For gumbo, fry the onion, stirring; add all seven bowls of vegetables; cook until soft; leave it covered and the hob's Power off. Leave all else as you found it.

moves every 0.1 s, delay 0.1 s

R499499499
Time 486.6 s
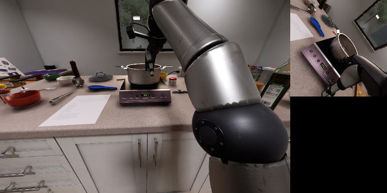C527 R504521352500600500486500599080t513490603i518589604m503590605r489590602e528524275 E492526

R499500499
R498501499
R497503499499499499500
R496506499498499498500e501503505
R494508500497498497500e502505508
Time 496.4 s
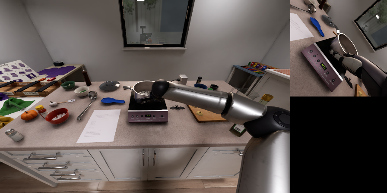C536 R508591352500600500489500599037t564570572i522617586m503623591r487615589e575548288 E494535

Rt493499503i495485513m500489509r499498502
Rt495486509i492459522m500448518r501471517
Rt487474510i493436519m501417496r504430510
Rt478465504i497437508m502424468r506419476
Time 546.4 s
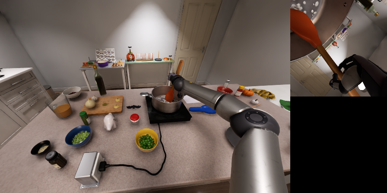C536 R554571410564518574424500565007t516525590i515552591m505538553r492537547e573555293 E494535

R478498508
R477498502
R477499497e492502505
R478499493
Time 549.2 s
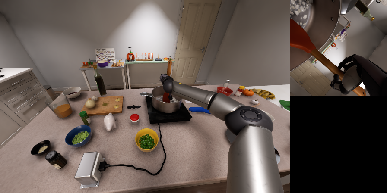C536 R540571404564518575424500565007t513525590i516552591m505538553r492537547e570554294 E494535

R502498490
R505498487
R506498487t505523486i505477483
R509499489
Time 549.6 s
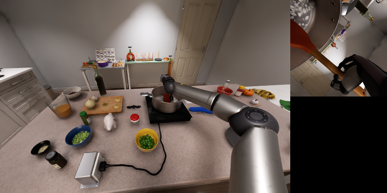C536 R541571402564518575424500565007t513525590i516552591m505538553r492537547e572554293 E494535

R511499491
R514499494
R515498497
R516498502
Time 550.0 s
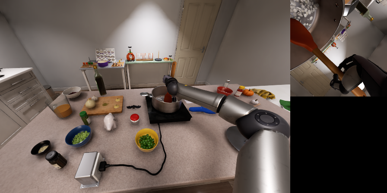C536 R545571400564518575424500565007t514525590i515552591m505538553r492537547e575553291 E494535

R516498506
R516499510
R515499513
R512499517
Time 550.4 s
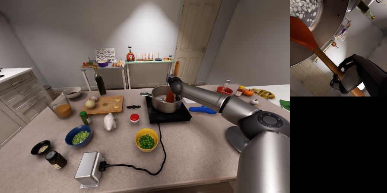C536 R550571402564518574424500565007t514525590i515552591m505538553r492537547e577554290 E494535

R509499520
R504499523
R499499524
R492498524
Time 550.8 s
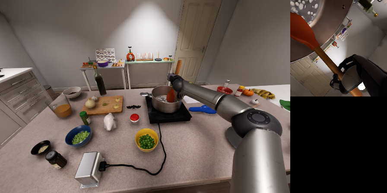C536 R553571408564518574424500565007t515525590i515552591m505538553r492537547e574555292 E494535

R485499522
R478498517
R473499512
R468498505
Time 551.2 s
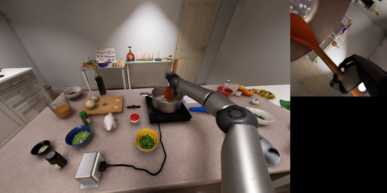C536 R549571415564518574424500565007t515525590i515552591m505538553r492537547e565556297 E494535

R465499497e485501506
R464498488e493498502
R464498479
R468498470
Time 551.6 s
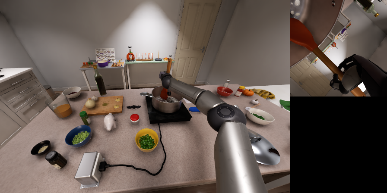C536 R539572415564518574424500565007t515525591i515552591m505538553r492537547e560556300 E494535

R473498463
R481499458
R490499455
R502499455
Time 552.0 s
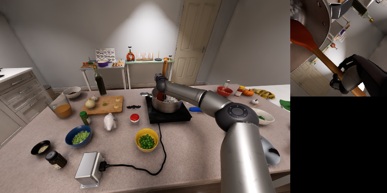C536 R531571404564518575424500565007t515525591i515552591m505538553r492537547e563553297 E494535

R513499458e536496478
R524499464e538501477
R532499473
R539498484
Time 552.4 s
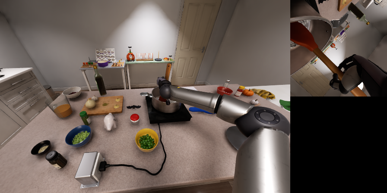C536 R535572392564518575424500565007t515525591i515552591m505538553r492537547e574551291 E494535

R543499494
R545498506
R544499516
R540499526
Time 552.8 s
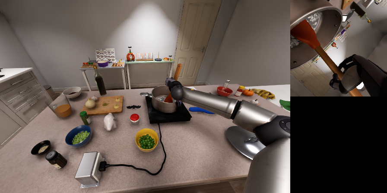C536 R549571391564518575424500565007t516525591i515552591m505538553r492537547e583553285 E494535

R535499534
R526499540
R517499544
R506499546
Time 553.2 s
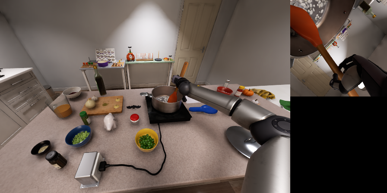C536 R559571401564518574424500565007t516525591i515552591m505538553r492537547e582554286 E494535

R496498545
R484498541
R474498535
R465498526
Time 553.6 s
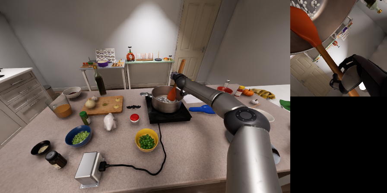C536 R559572415564518574424500565007t515525591i515552591m505538553r492537547e570556295 E494535

R459498517
R455498505
R454498494e484498504
R455499482e498493498
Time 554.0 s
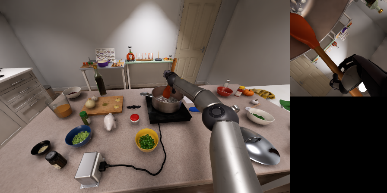C536 R547572421564518574424500565007t515525591i515552591m505538553r492537547e557558301 E494535

R460498472e509488493
R467498464e517485489
R475497460e522484486
R485498458e526485484
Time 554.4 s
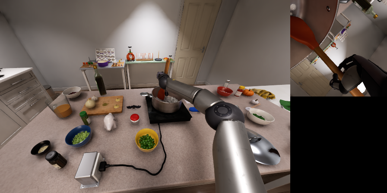C536 R535572413564518574424500565007t516525591i515552591m505538553r492537547e557554300 E494535

R495498458e529488483
R505499461
R513499466
R519499473
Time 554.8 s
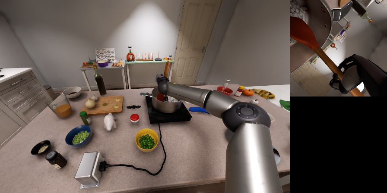C536 R534571401564518575424500565007t516525591i515552591m505538553r492537547e566550295 E494535

R524499481
R527498490
R528499497
R528499504
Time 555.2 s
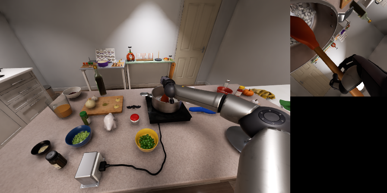C536 R540571395564518575424500565007t516525591i515552591m505538553r492537547e575550290 E494535

R526499510
R522498515
R517499519
R511499521
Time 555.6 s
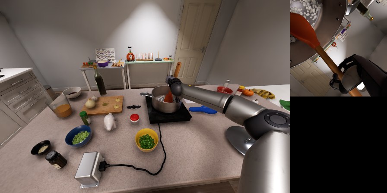C536 R548571398564518575424500565007t516525591i515552591m505538553r492537547e577551288 E494535

R506499521
R501499520
R497499518t501523486i505477484
R493498515
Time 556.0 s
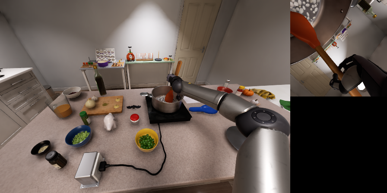C536 R551572405564518574424500565007t516525591i515552591m505538553r492537547e574552291 E494535

R490499512
R487499509
R485498506
R484498502
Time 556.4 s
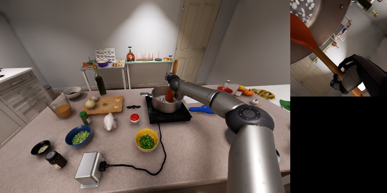C536 R549572410564518575424500565007t514525590i515552591m505538553r492537547e569552294 E494535

R484499499
R484498496
R484499493
R485498490
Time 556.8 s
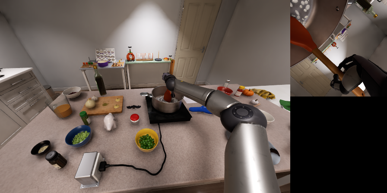C536 R544572410564518574424500565007t513525590i515552591m505538553r492537547e566552295 E494535

R486498487
R488498485
R490499484
R493499488e507500496
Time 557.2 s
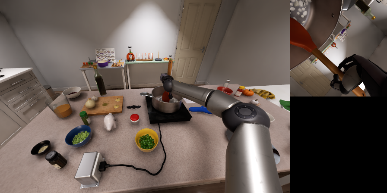C536 R540572406564518575424500565007t513525590i515552591m505538553r492537547e566551295 E494535

R496498492
hold
hold
hold
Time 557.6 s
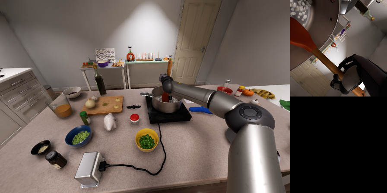C536 R539571404564518575424500565007t513525590i515552591m505538553r492537547e568551294 E494535

hold
hold
hold
hold
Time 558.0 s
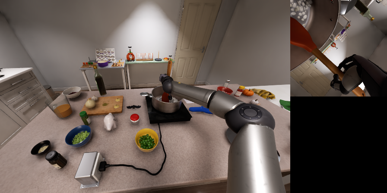C536 R539571404564518575424500565007t513525590i515552591m505538553r492537547e568551294 E494535

hold
hold
R499499505
R499499510
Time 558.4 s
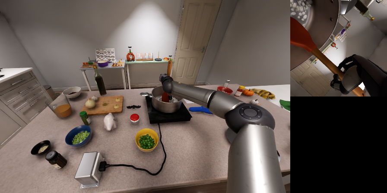C536 R539571404564518575424500565007t513525590i515552591m505538553r492537547e568551294 E494535

R502499516
R505499518
R511499518
R515499517
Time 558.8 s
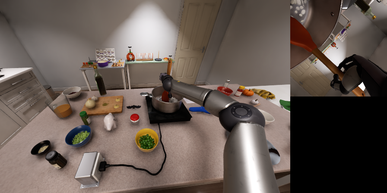C536 R540571409564518574424500565007t513525590i515552591m505538553r492537547e565552296 E494535

R519498514
R522498510
R525498504
R527498498
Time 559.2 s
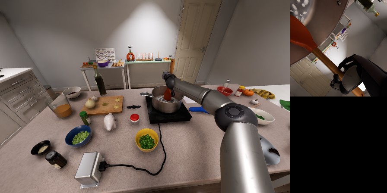C536 R546571414564518574424500565007t513525590i515552591m505538553r492537547e563554297 E494535

R526498490
R524498483t505523486i505477483
R519498476
R513499470
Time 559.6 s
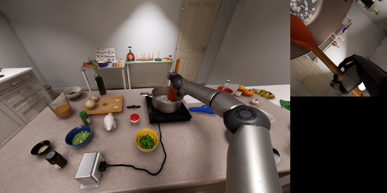C536 R555571411564518575424500565007t514525590i515552591m505538553r492537547e569554295 E494535

R505499464
R496499461
R486499460
R478499461e518498484
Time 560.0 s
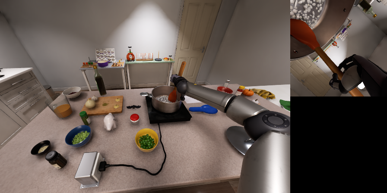C536 R556571401564518575424500565007t516525591i515552591m505538553r492537547e578552288 E494535

R469498465e509497491
R462498471
R457499481
R454499491
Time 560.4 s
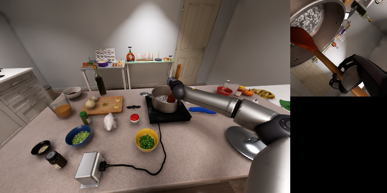C536 R548571391564518575424500565007t517525591i515552591m505538553r492537547e582552284 E494535

R455500504
R459500515
R466500526
R473499534
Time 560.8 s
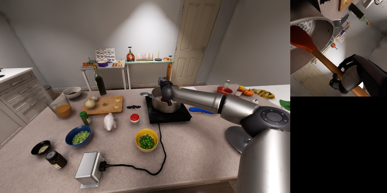C536 R535572392564518574424500565007t516525591i515552591m505538553r492537547e575549289 E494535

R484499540
R494499544
R506499545
R516498544
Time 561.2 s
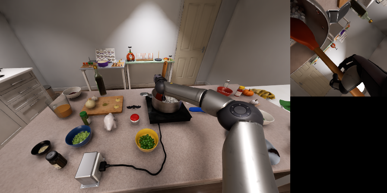C536 R530572405565518574424500566007t515525591i515552591m505538553r492537547e563550296 E494535

R526498540
R533498535
R540498526e494518508
R544497517t501523486e503514504
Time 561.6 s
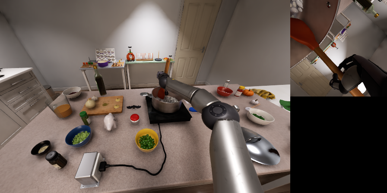C536 R538572418564518574424500565007t516525591i515552591m505538553r492537547e555555300 E494535

R546497506e516508498
R545498496
R541498484
R535498474
